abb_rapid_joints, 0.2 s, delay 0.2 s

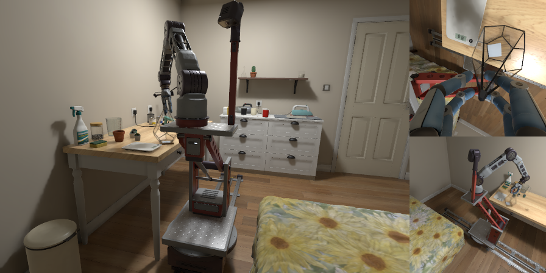R joints 142 41 96 -1 64 21, -178 -310 371, 27 24 -93, -90 -27 -33, 19, tips 19 -15 146, 18 19 146, -18 14 147, -18 -14 146. Torso joints 515. Base. Camera 1284 354 544, -94 -25 -22, -26 96 2
MoveAbsJ [141.7,40.8,95.7,-1.1,64.5,20.6], vmax, fine, tool0;
g_MoveTo 18.7;
Set_thumb [18.8,-15.3,146.2];
Set_index [18.4,19.4,146.1];
Set_middle [-18.4,14.1,146.5];
Set_ring [-18.4,-14.3,146.5];
Set_torso [515.1];
Set_base [0.0,0.0,0.0];

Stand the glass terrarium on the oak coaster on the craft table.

MoveAbsJ [142.2,40.1,97.7,-1.2,60.8,11.6], vmax, fine, tool0;
g_MoveTo 31.2;
Set_thumb [18.8,-23.6,146.1];
Set_index [18.4,25.5,146.1];
Set_middle [-18.4,23.2,146.4];
Set_ring [-18.4,-23.5,146.3];
Set_base [-0.1,0.0,0.0];
